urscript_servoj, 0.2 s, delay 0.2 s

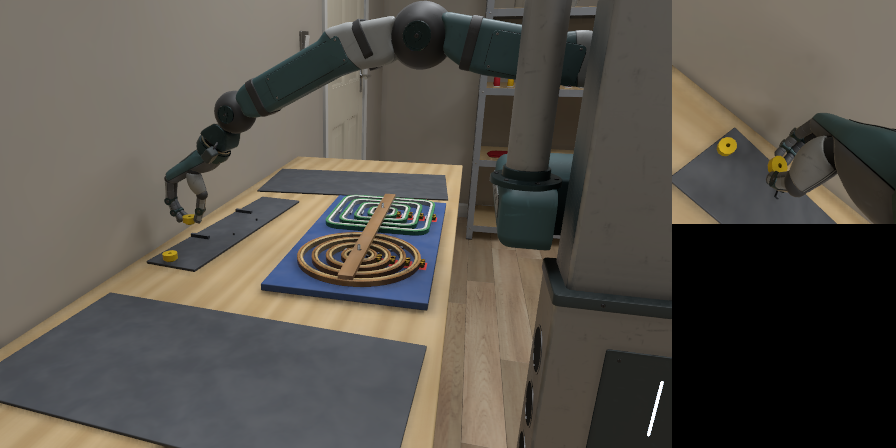R joints -86 71 46 26 0, 101 779 73, 0 0 -100, 7 100 0, 20, tips 15 27 124, 21 63 125, 4 62 126. Torso joints 649. Base. Camera -752 250 400, 91 24 -34, 25 -97 0
servoj([-1.4993, 1.2330, 0.8102, 0.4494, -0.0038])
rq_move(201)
set_thumb([0.015, 0.027, 0.124])
set_index([0.021, 0.063, 0.125])
set_middle([0.004, 0.062, 0.126])
set_torso([0.649])
set_base([0.000, 0.000, 0.0000])

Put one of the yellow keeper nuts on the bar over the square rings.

servoj([-1.3879, 1.0428, 1.1828, 0.2726, -0.0009])
rq_move(240)
set_thumb([0.016, 0.037, 0.122])
set_index([0.020, 0.058, 0.124])
set_middle([0.005, 0.059, 0.124])
set_base([0.000, 0.000, -0.0002])
